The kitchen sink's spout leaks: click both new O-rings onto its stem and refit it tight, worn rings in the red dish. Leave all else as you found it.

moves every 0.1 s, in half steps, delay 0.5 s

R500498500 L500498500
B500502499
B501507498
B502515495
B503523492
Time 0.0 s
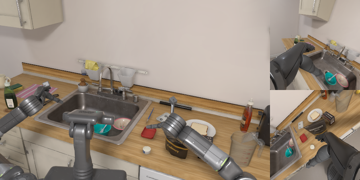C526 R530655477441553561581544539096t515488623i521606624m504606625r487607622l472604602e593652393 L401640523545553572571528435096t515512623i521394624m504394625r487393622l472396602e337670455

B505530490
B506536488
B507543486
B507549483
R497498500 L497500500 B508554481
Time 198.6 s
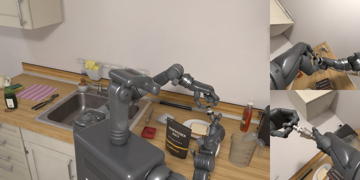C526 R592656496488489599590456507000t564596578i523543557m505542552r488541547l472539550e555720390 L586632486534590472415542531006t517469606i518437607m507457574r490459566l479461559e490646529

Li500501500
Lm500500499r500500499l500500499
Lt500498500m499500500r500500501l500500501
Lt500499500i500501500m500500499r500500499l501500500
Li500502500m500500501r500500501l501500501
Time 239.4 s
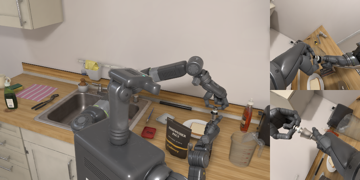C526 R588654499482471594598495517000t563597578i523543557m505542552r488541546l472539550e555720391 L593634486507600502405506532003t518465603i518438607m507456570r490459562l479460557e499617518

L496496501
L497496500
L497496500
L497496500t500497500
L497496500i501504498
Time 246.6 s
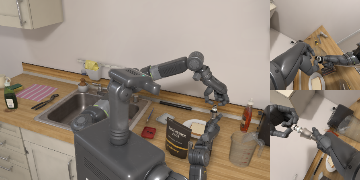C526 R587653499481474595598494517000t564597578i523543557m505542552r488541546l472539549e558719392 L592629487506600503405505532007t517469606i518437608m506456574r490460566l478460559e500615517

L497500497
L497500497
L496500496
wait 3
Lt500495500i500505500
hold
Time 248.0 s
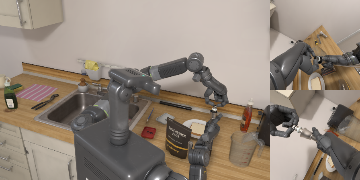C526 R587653499481474595598494517000t564597578i523543557m505542552r488541546l472539549e558719392 L592630487506600503405505532002t517465606i518440608m506456574r490460566l478460559e500615517

Lt500498499i500503499m500500497r500500497
Lm500500497r500500497l500500498
Lm500500497l500500498
Lm500500497r500499498l500499498
hold
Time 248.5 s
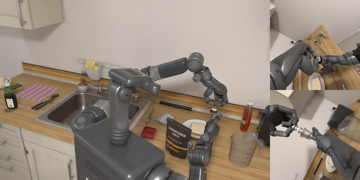C526 R587653499482474595598493517000t564597578i523543557m505542552r488541546l472539549e558719392 L592630487506600503405505532001t518465606i519443607m506456572r490460564l479460557e500615517

hold
L499500499t500497499r499499499
L499502499i500504499m500499499l500500499
Lr500499498
L499504499m500500499
Lm500500499
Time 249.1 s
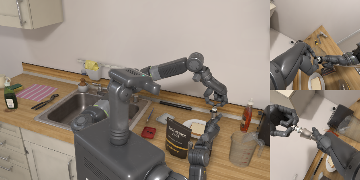C526 R587653499482474595598493517000t564597578i523543557m505542552r488541546l472539549e558719392 L592630487506600503405505532001t518465606i519443607m506456566r491459560l479459554e500615517

Ll500499499
hold
hold
L499504499
L499506499
hold
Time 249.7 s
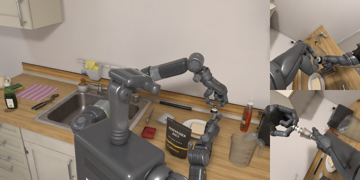C526 R587653499482474595598494517000t564597578i523543557m505542552r488541546l472539549e558719392 L592631486506600502405505532001t518465606i518443608m506455565r490458558l478459553e500615517

L497508500
hold
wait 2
L499508499
hold
L499510499
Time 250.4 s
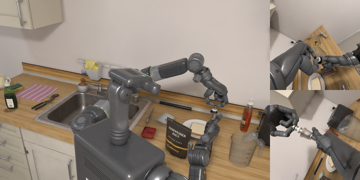C526 R588653499482473595598494517000t564597578i523543557m505542552r488541546l472539549e558719391 L593631486506600502405505532001t518465606i519443608m506455565r490458557l478458552e500616517

L499512499
hold
hold
hold
L497506500
L497504500
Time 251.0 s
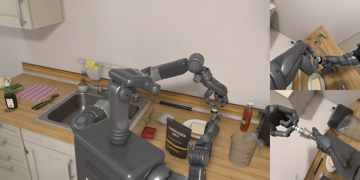C526 R588653499482473595598494517000t564597578i523543557m505542552r488541546l472539549e557719391 L593631486506600502405505532001t518465606i519443607m506455565r490458557l478458552e500616517

L497500500
L497500500
hold
L499502499
hold
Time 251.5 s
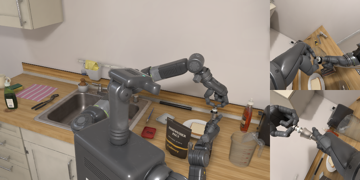C526 R587653499482473594598494517000t564597578i523543557m505542552r488541546l472539549e557719391 L593631486506600502405505532001t518465606i519443607m506455565r490458557l478458552e500616517

hold
Lt500498499i500503498
Lt500499500i500501500
Lt500501500i500499500
Lt500502500
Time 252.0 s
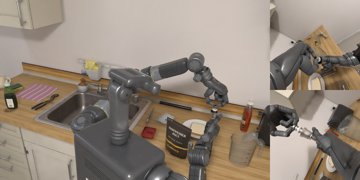C526 R587653499481473595598494518000t564597578i523543557m505542552r488541546l472539549e558719392 L593630486506600502405505532001t518466606i519443608m506455565r490458557l478458552e501615517

Lt500503500i500497500
Lt500503500i499497500
Lt500504501i499495501
Li500497500
Lt500503501i500499500
Lt500503502
hold
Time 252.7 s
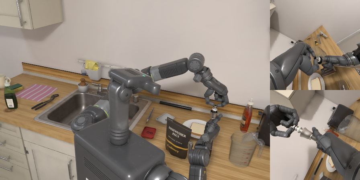C526 R587653499481474595598494518000t564597578i523543557m505542552r488541546l472539549e558719392 L593631486506600502405505532004t518468605i519442607m506455565r490458557l478458552e501616517

hold
Lt500500501i499499500m500500502r500501502l500501501
Lt500498499i500498500m500501505r500501504
Lm500501507l501502503
Lm500500506l501502504
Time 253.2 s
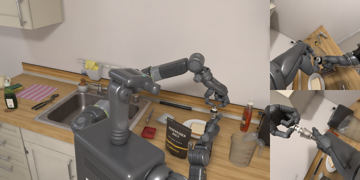C526 R587653499481474595598493517000t564597578i523543557m505542552r488541546l472539549e558719392 L593631486506600503405504532008t517470605i518438607m506455565r490458557l478458552e501616517

Lt500499500m500500504r500500502l501502503
Ll500500502
Lr500500502l500500502
L497496500r500500502
L496496501l500500501
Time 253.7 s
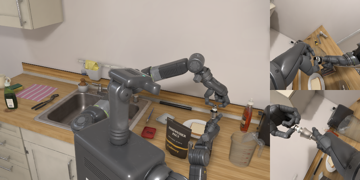C526 R587653499481474595598494517000t564597578i523543557m505542552r488541546l472539549e558719392 L593631486506600503405504532008t517470606i518437608m506457571r490459561l479460554e501616517

Lr500501501
L496496499r500501501l500499501
hold
Lm500500501r500500501
hold
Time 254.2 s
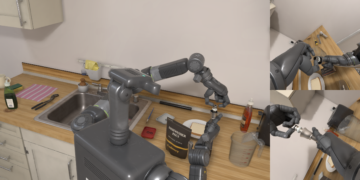C526 R587653499481474595598494517000t564597578i523543557m505542552r488541546l472539549e558719392 L593631486506600503405505532008t517470606i518437608m506456573r490459564l479461558e501616517

Lt500497500i500502500
L497498500t500495500i500505500
L494498500
Lt500502500i500505500e493492501
Lt500501499i500501499
Lt501498498i501502498m500500498r500500499l501500499
Lt500498499m500500497r500500497l501500497
Lt500498500i500502500m500500497
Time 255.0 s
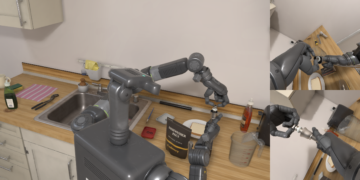C526 R588653499482474595598494517000t564597578i523543557m505542552r488541546l472539549e558719392 L592631487506600503405505532004t517467606i518440608m506457574r491460566l478460559e500616517

Lt500499500i500502500m500500497r500500497l500500498
Lm500500497r499500497l500500498
Lt500498499i500502499m500500497
Lt500498500i500502500m500500497r500499498l500499498
L499500499t500499500m500500499l500499499
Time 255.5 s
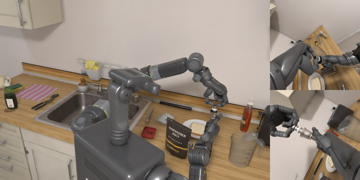C526 R587653499481474595598494517000t564597578i523543557m505542552r488541546l472539549e558719392 L592631487506600503405505532001t518466605i519442606m507456572r491460564l479460557e500614517

L499502499r500499500
L499504499t501500500i500501500m500500502r500500501l500501501
L499506499t500500501r500500502l500501502
Lm500500502
Lm500500502r500500502l501500502
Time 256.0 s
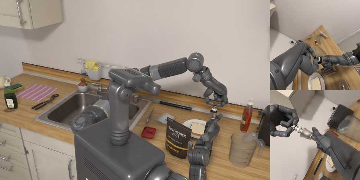C526 R587653499482474595598493517000t564597578i523543557m505542552r488541546l472539549e558719392 L592631487506600502405505532001t518465605i518442607m507456568r490460560l479460554e500614517

hold
Lm500500502
Lr500500501l500500501
L497506500t500501500
L499508499
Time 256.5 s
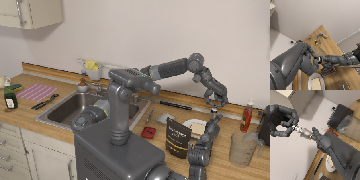C526 R587653499482474595598494517000t564597578i523543557m505542552r488541546l472539549e558719392 L592631486506600502405505532001t518465606i519443607m507457570r490459562l478460556e500615517

L499510499
L499510499i500500501
L497510500
hold
L497508500
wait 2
L497510500
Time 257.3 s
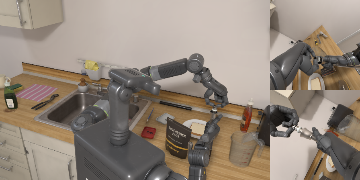C526 R587653499482473595598494517000t564597578i523543557m505542552r488541546l472539549e557719392 L593631486506600502405505532001t518466605i519443607m507457571r490459564l479460558e500615517

L497512500
L497514500
L499516499
hold
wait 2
L497514500
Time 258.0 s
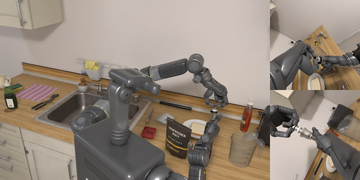C526 R587654499482473594598494517000t564597578i523543557m505542552r488541546l472539549e557719392 L593632486506600502405505532001t518466605i519443607m507457571r490459564l479460558e500615517

L497516500
L497520500
hold
L497520503
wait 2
L497518500
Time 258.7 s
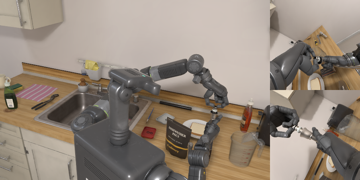C526 R587654499482472594598494517000t564597578i523543557m505542552r488541546l472539549e557719392 L593632486506600502405505532001t518466604i519442606m507457571r490459564l479460558e500615517

hold
L497520500
L497522500
hold
L497524500
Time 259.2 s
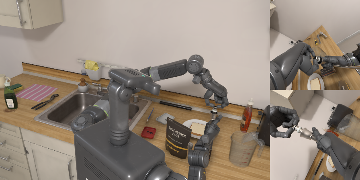C526 R587654499482472594598494517000t564597578i523543557m505542552r488541546l472539549e556719392 L593632486507600502405506532001t518466604i519442606m507457571r490459564l479460558e500616518

hold
hold
hold
L497524500
hold
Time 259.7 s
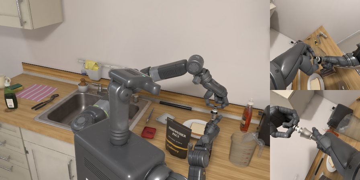C526 R588654499482472594598494517000t564597578i523543557m505542552r488541546l472539549e556720392 L593633486507600502405506532001t518465604i519442606m507457572r490459564l479460558e500616518

L497526500
L496528501
hold
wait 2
L499526501
L499528501
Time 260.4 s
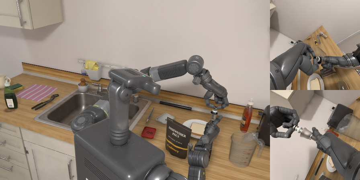C526 R588654499482471594598494517000t564597578i523543557m505542552r488541546l472539549e555720392 L593633486507600502405506532001t517465604i519442606m507457572r490459564l479460558e500616518

L499530501
L499532501
hold
hold
hold
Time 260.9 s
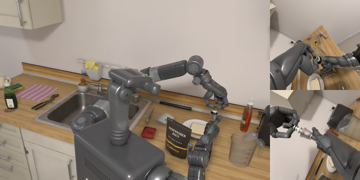C526 R588654499482471594598494517000t563597578i523543557m505542552r488541546l472539549e555720392 L593633486507600502405506532001t517465603i519442606m507457572r490459564l479460558e499616518

L497528500501510504500t500499502i500503501
L497528500501518504500t501496501i501505500m500500498r500500498l500500498
L499528501501524504500t501495501i501507500m500500497r500500497
L499528501501524504500m500500497l501499498
L499528501503522503500m500500497r500500497l501499498
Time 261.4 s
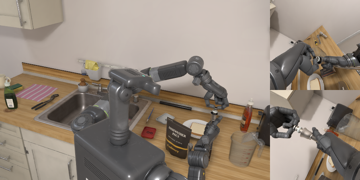C526 R588655499482471594598495517000t563597578i523543557m505542552r488541546l472538549e555720392 L593634486507600502405506532001t517465603i519441605m507457572r490459564l479460558e500617518

L497528500501518501500t500498501i500505500m500500497l500499498
L497528500500502503500
L496528501501484504500
L496526501503474503500
L496528501501472501500
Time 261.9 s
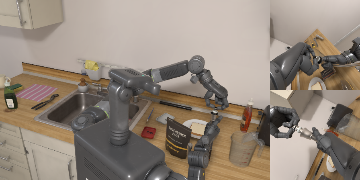C526 R588655499482471594598495517000t563597578i523543557m505542552r488541546l472538549e555720392 L593634486507600501411506545001t518465603i519441605m507457569r490459561l479460556e502619517

L497528500501470501500
L499528501503470503500m500499501r499499500e490492504
L497526503503470503500e489486503
L496526501501474501500
L497526500501492501500
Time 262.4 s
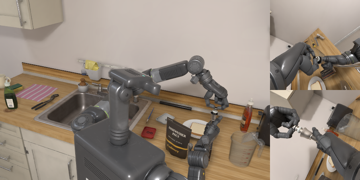C526 R588655499482471594598495517000t563597578i523543557m505542552r488541546l472538549e555720392 L593634486507600501409506540001t517464603i519441605m507457566r491459559l478459554e501619518

L499528501501510504500
L499528501501520504500
L499528501501522504500
L497526500501514504500
hold
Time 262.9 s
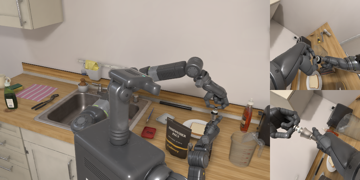C526 R588654499482471594598495517000t563597578i523543557m505542552r488541546l472538549e555720392 L593634486508600503402507518001t515464603i519441605m507456567r490459559l478459554e498614518

hold
hold
L499528501501512504500
L499530501501520504500
L499530501501524504500
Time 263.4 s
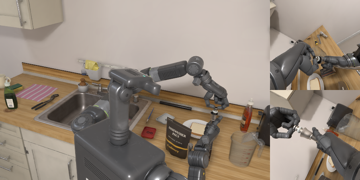C526 R588655499482471594598495517000t563597578i523543557m505542552r488541546l472538549e555720392 L593634486507600502405506531001t517464603i519440605m507456567r490459559l478459554e499617518

L497530500501524504500
L497532500503524503500
L497532500503520503500
L497532500501502504500
L497532500500484503500
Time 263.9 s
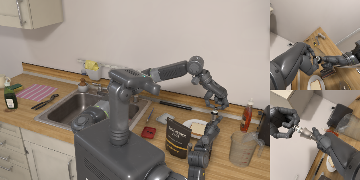C526 R588655499482471594598495517000t563597578i523543557m505542552r488541546l472538549e555720392 L593634486507600501408506539001t518464603i519440605m507456567r490459559l478459554e500618518

L496534501501474501500
L496534501503470503500e483496511
L496532501503470503500
L496532501503470503500
L499532501503472503500
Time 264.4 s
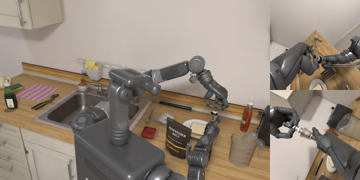C526 R588655499483470594598495517000t563597578i523543557m505542552r488541546l472538549e554720392 L593634486507600500413506549001t519464603i518440605m507456567r490458559l478459554e502620517

L499532501501474504500
L499532501501492504500
L496532501501510504500
L497532503501520504500
L497532503501522504500
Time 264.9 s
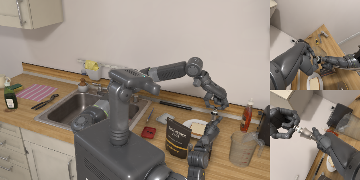C526 R588655499482470594598495517000t563597578i523543557m505542552r488541546l472538549e555720392 L593635486508600502403507525001t516464603i519440605m507456567r490458559l478459554e499616519

L497532500501516504500
hold
hold
hold
L497524500
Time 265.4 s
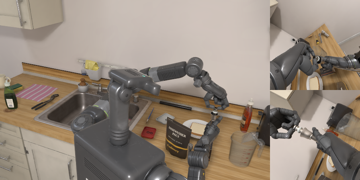C526 R588655499482470594598495517000t563597578i523543557m505542552r488541546l472538549e555720392 L593635486508600502404507527001t517464603i518440605m507456567r490458559l478459554e499616519

L497514500
L497506500
L499500499
L499496499
R497492500 L499494499
L499496499
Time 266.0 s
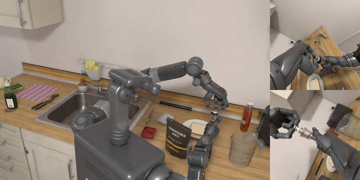C526 R588655499482470594598495517000t563597578i523543557m505542552r488541546l472538549e555720392 L593635486508600501405507532001t517464603i518440605m507456567r490458559l478459554e499617518

L497496497
hold
hold
hold
Lt500498499i500502499
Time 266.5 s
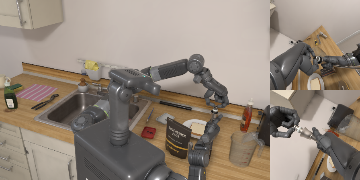C526 R588653498482471594598494517000t563597578i523543557m505542552r488541546l472538549e557719392 L593632486506600502405505532002t517465605i518441607m507456567r490458559l478459554e500616517

Lt500500499i500500499
Lt500501500i500499500
Lt500502500i500498500
Lt500503500i499497500
Lt501503500i500497500
L499498499t501506501i500495501m500501503r500500502l500500502
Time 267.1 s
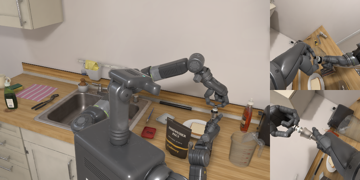C526 R588653498481473594598494518000t564597578i523543557m505542552r488541546l472538549e558719392 L593631486506600502405505532002t517466606i518442607m507456567r490458559l478459554e500615517

Lt501506501i499496500m500501505
Li499497500m500500505
Lt500500501m499500504r500500502l500500502
Lt500498500
Lr500500502
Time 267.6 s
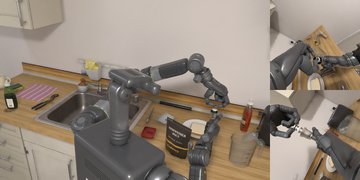C526 R587653499481474595598494517000t564597578i523543557m505542552r488541546l472538549e558719392 L593631486506600502405505532007t517469605i518438607m507456567r490458559l478459554e500615517

Lm500500501r500500502l500500501
Lr500500502
Lr500500502
L499500499l501501501
L499502499r500501501
L497504497e496496501
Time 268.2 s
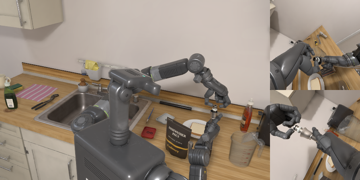C526 R587653499481474595598494517000t564597578i523543557m505542552r488541546l472538549e559719392 L593631486506600502405505532013t517473606i517434607m506457573r490459562l478459557e501615517

L496502499r500501501l500501501
hold
Ll501501501
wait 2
L497500500
L494502503
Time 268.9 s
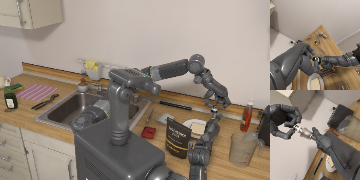C526 R588653499481474595598494517000t564597578i523543557m505542552r488541546l472538549e559719392 L593632485506600502405505532012t517472606i517434607m506457574r490460566l478460559e500615517

L494502506
hold
L496498501
hold
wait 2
Lt500495500i501505500
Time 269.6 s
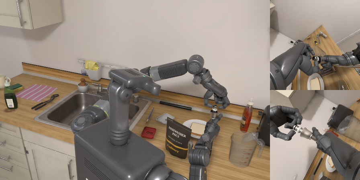C526 R588653499481474595598494517000t564597578i523543557m505542552r488541546l472538549e559719392 L592633486506600502405505532012t517472606i517434607m506457574r490460566l479461560e499615518

hold
Li500505500
Lt500498500i500502500
Lt500499499i500503499r500500499
Lt501492496i502510495m500500497r500500497l500500498
Lt502485492i503516490
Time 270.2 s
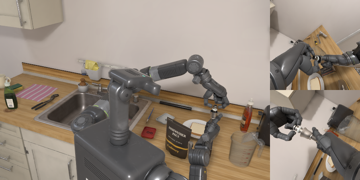C526 R587653499481474595598494517000t564597578i523543557m505542552r488541546l472538549e559719392 L592633487506600502405505532008t517470606i518436608m506457574r490460566l479461560e499616518

Lt502484491i503516490m500500497r500500497l501500497
Lt502483492i501517490m500500497r500500497l501499497
Li499516491m500500497r500500497
Lm500500497r500500497l500500498
Li502517489m500500497r500500497l500500498
Lt504485491m500500497l500500498
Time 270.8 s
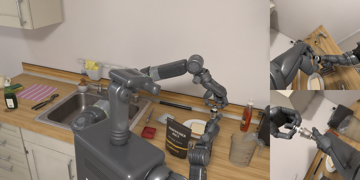C526 R587653499481474595598493517000t564597578i523543557m505542552r488541546l472538549e559719392 L592633487506600502405505532002t518466605i520441607m506457572r490460564l479461558e499616518

Lm500500497r500499497l500499498
hold
Lt505484491m500499498l500499499
hold
Lm500499499r500499499l500499499
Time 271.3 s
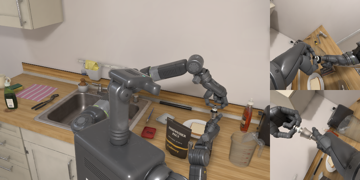C526 R587653499482474595598494517000t564597578i523543557m505542552r488541546l472538549e558719392 L592633486506600502405505532001t516464605i519441608m506457567r490460560l479461554e499616518

Lt505486493i503515491
L497500500501498501500t504489495i502512493r499498500
L497500500504498507500t504492496i502510494m500500501l501500501
L499498499504500510500t503495498i501507497m500500503r500500502l501501502
L499498499506500511500t503498499i501504498m500501504r500501503l501501503
